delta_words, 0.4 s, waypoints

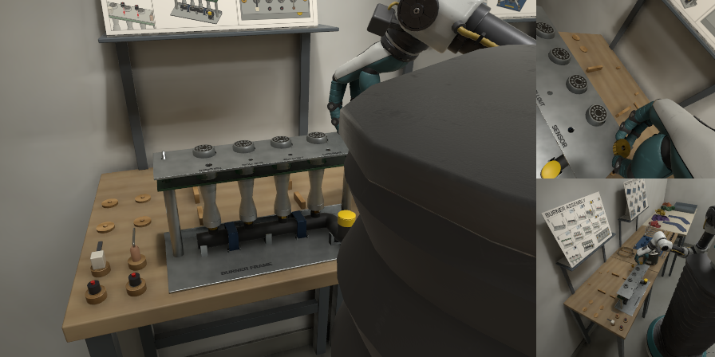R 133 202 600, -1 100 0, -67 0 74, 18, tips 14 30 124, 24 62 125, 6 63 125, -9 41 58, -21 39 53. Base. Camera 393, -1 44 90, 100 2 0

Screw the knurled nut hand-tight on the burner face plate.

R up 1 ccw 6 open 8t500496500i500504500m500504500r500499501l500500500 B500500500
